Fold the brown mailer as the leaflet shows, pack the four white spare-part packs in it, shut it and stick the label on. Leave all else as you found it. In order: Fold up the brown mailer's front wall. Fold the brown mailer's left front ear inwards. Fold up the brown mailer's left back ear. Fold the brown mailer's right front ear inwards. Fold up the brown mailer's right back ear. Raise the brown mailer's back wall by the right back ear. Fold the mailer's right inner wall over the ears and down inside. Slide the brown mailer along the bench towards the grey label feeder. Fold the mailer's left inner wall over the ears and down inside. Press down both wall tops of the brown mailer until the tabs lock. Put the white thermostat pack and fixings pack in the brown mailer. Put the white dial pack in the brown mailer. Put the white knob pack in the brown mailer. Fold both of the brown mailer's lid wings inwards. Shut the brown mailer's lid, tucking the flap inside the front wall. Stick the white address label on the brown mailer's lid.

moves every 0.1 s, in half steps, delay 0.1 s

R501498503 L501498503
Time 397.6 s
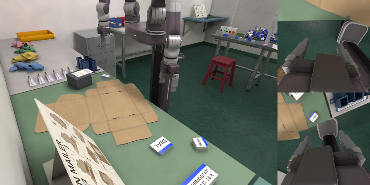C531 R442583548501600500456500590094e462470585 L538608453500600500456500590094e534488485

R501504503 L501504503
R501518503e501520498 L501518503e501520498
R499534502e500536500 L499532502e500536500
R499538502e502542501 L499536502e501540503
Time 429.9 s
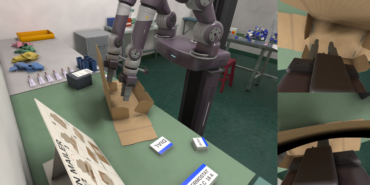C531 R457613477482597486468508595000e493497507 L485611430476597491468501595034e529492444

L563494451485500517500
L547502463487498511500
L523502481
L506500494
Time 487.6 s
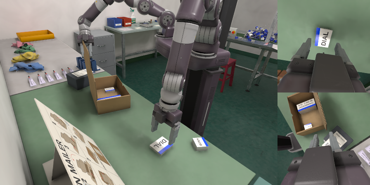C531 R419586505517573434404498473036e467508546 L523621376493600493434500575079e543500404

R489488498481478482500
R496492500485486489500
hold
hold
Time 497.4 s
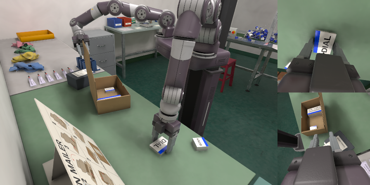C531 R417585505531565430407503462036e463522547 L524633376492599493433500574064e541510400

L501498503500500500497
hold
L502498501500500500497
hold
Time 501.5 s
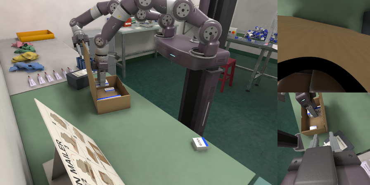C531 R417585505531564430407503462036e463522547 L448610463491599496462500592055e506506464

hold
hold
L502498497
hold
hold
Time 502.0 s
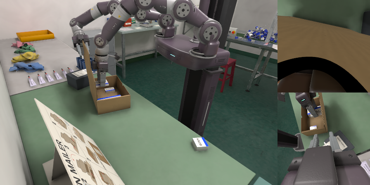C531 R417585505531564430407503462036e463522547 L448610463491599496462500592055e506506464

L503534499502502501500
L503570499
L503586499
L503578499499500502500
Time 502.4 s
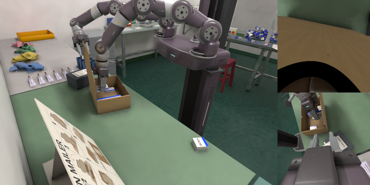C531 R417585505531564430407503462036e463522547 L448622463491600497463500593055e503515464

L503562499
L503542499
L503522499
hold
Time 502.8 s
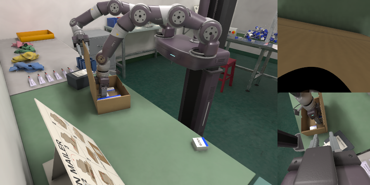C531 R417585505531564430407503462036e463522547 L448632463490599496463500593055e501523464

hold
L503500499500500500513
hold
L503498499
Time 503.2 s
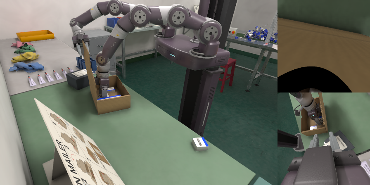C531 R417585505531564430407503462036e463522547 L448632463490599496463500593068e501523464

hold
L503490499
L503462499502500497500
L503428499504500493500
L501402498503500490500
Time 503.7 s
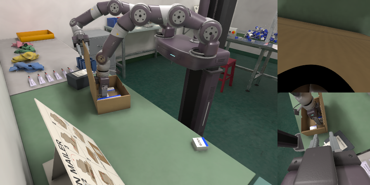C531 R417585505531564430407503462036e463522547 L448627463492600497463500593068e502517463

L507396495504500489500
L532416477504502489500
L561446455504504493500
L584472440502506497500
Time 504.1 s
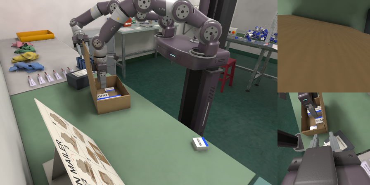C531 R417585505531564430407503462036e463522547 L452609460498600500464500593068e507503460

L592488433501506498500
L593496432499506497500
L593498432499506497500
L593498432498506499500
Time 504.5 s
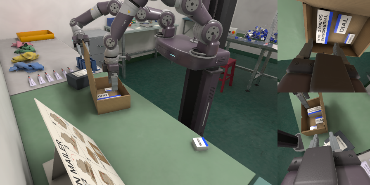C531 R417585505531564430407503462036e463522547 L471606446499600501468499595068e515493451

Re499504497 L594498430498506499500e533468452
L596498431499506497500e533472452
L595500433501506498500e536478449
L593498432500506500500e541482450
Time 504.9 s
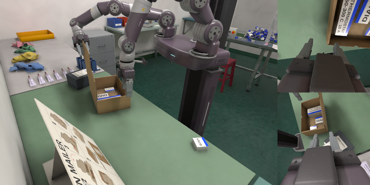C531 R417585505531564430407503462036e463522547 L490606432499600501472499596068e523487441

L593498432498506499500e542486448
L593500432498506499500e545490447
L592500433499506497500e545492447
L593498432499506497500e549494448
